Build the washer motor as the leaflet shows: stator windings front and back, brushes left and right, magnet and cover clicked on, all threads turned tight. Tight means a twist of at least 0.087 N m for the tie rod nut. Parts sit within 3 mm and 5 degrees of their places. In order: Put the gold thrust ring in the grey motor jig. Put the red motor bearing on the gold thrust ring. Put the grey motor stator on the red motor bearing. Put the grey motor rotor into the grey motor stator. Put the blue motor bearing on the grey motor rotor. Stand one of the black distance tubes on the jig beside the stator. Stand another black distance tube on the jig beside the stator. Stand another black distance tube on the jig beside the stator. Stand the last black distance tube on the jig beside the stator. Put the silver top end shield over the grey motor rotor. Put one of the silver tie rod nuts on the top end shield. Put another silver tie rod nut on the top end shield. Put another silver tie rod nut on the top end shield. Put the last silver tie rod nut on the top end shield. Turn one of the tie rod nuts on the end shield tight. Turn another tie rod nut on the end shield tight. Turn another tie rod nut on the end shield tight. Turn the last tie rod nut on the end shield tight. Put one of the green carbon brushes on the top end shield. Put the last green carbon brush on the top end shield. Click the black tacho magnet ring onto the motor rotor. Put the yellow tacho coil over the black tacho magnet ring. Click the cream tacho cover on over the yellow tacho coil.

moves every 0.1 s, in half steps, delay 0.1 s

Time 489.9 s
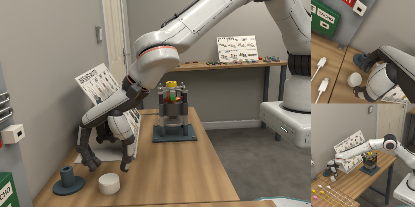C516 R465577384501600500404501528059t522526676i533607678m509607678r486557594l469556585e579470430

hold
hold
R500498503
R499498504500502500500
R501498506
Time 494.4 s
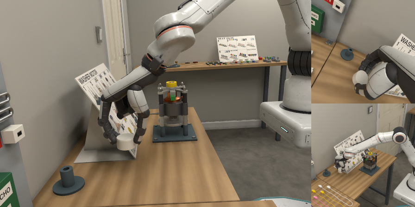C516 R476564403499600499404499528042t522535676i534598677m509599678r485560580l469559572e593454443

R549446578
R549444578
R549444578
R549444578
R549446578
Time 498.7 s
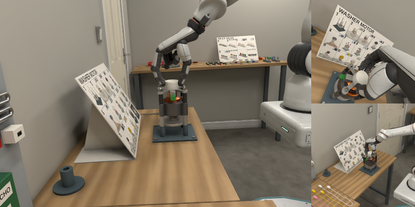C516 R511541468497600501404496528041t521535676i534596678m509598677r486561579l469559572e643440466

R502516501
R502506501
R502498501
R502492501
R502492501
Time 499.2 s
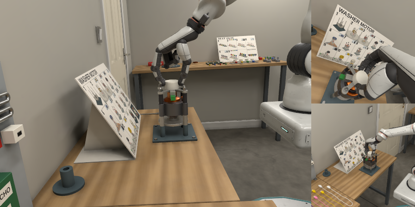C516 R511541468498600501404497528042t521535676i534597678m509599678r486561579l469559572e643440466

R502492501502500501500
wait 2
Rt502525494i498488497m499486496
Rt501509498i499496499m500495498
Rt500499500i500501500m500501500
Rt500499500i500501500
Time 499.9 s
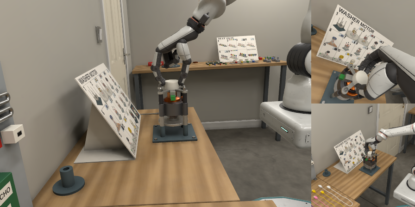C516 R511541468498600502404497528043t521534676i534598678m509599678r486561579l469559572e643440466

Rt500499500i500501500m500502500
Rt500499500i500502500m500502500
Rt500495500i500506500m500505500r500499502l500499502
Rt500489500i500511500m500510500
Rt500485500i500515500m500514500r500497508l501497507
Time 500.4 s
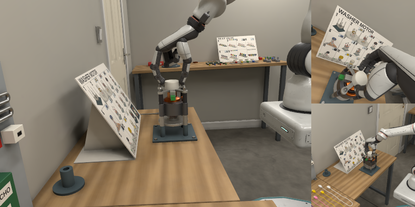C516 R511540468497600502404497528054t521529676i534603678m509604678r486560581l468559573e644440466

Rt500484500i500516500m500516499r500498505l501499504
Rr500496506l501498508
Rr500498505
Rr500498504l501499505
Rr500500503
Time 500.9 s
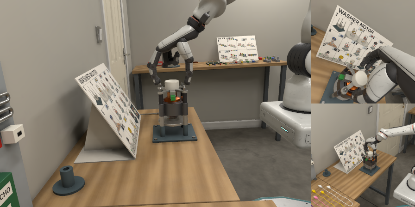C516 R511540468497600502404497528089t521511677i534621678m509622678r486556590l469556583e644440466

Rr500501502l501500502
Rr500501502
Rr500501502
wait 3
R500498500
R500486500
R503474500
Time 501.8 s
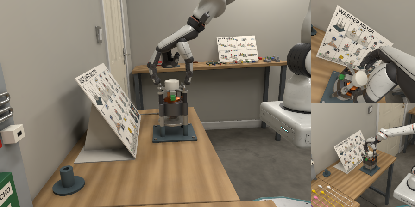C516 R511540468497600502404497528090t521511676i534621678m509622678r486557594l470555585e644440466

R509458502
R517446500
R537438500
R556438499
R561440498i499501500
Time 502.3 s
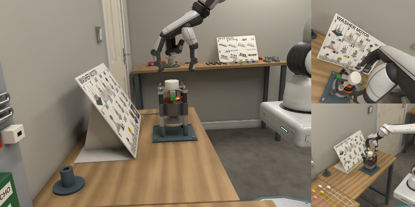C516 R517527468497600502404496528090t521511677i534621678m509622678r486557594l470555585e652441467

R557444500
R544458501
R527472500
R513486500
hold
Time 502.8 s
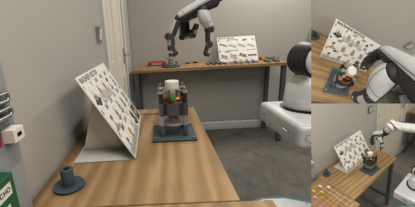C516 R529515467496600502404496528090t521511677i533622678m509622678r486557594l470555585e668446468

hold
hold
hold
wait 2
R500500503
hold
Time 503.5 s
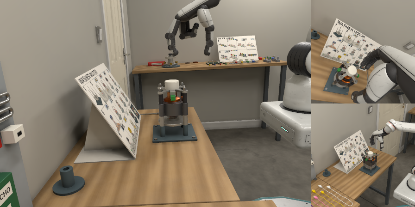C516 R529515467497600502404497528090t521511677i533622678m509622678r486557594l470555585e667446468

hold
hold
hold
hold
hold
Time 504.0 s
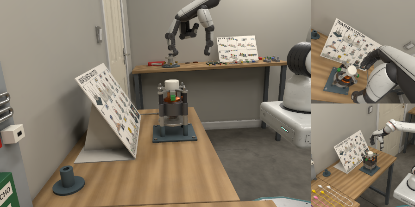C516 R529515467497600502404497528090t521511677i533622678m509622678r486557594l470555585e667446468

hold
hold
hold
hold
hold
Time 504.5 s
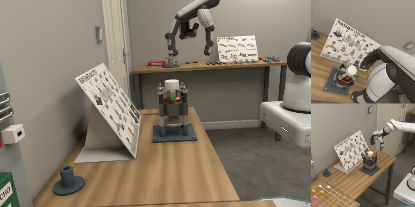C516 R529515467497600502404497528090t521511677i533622678m509622678r486557594l470555585e667446468

done
